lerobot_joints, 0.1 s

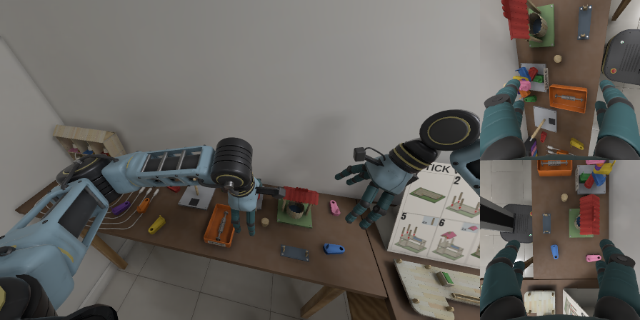R joints 67 43 -48 98 92 -103 45, 484 -157 238, -3 35 -93, 100 9 0, 112, tips 19 -66 131, 19 66 131, -19 66 131, -19 -66 131. L joints 72 41 -69 128 -114 98 -95, 418 87 191, 32 -8 -95, -95 -8 -31, 112, tips 19 66 131, 19 -66 131, -19 -66 131, -19 65 131. Torso joints 695. Base. Camera 135 25 603, 72 23 -65, 30 -95 0
{"right_j1.pos": 66.7, "right_j2.pos": 43.5, "right_j3.pos": -48.0, "right_j4.pos": 98.0, "right_j5.pos": 91.6, "right_j6.pos": -102.5, "right_j7.pos": 45.4, "right_grip.pos": 100, "right_thumb_x.pos": 18.6, "right_thumb_y.pos": -66.3, "right_thumb_z.pos": 131.0, "right_index_x.pos": 18.6, "right_index_y.pos": 66.3, "right_index_z.pos": 131.1, "right_middle_x.pos": -18.6, "right_middle_y.pos": 66.0, "right_middle_z.pos": 131.1, "right_ring_x.pos": -18.6, "right_ring_y.pos": -66.0, "right_ring_z.pos": 131.1, "left_j1.pos": 71.9, "left_j2.pos": 40.7, "left_j3.pos": -69.0, "left_j4.pos": 128.2, "left_j5.pos": -113.6, "left_j6.pos": 98.1, "left_j7.pos": -95.4, "left_grip.pos": 100, "left_thumb_x.pos": 18.6, "left_thumb_y.pos": 66.2, "left_thumb_z.pos": 131.0, "left_index_x.pos": 18.6, "left_index_y.pos": -66.2, "left_index_z.pos": 131.0, "left_middle_x.pos": -18.6, "left_middle_y.pos": -66.0, "left_middle_z.pos": 131.1, "left_ring_x.pos": -18.6, "left_ring_y.pos": 65.4, "left_ring_z.pos": 131.2, "t1.pos": 694.6, "forward.pos": 0.0, "left.pos": 0.0, "turn_left.pos": 0.0}

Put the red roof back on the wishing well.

{"done": true}
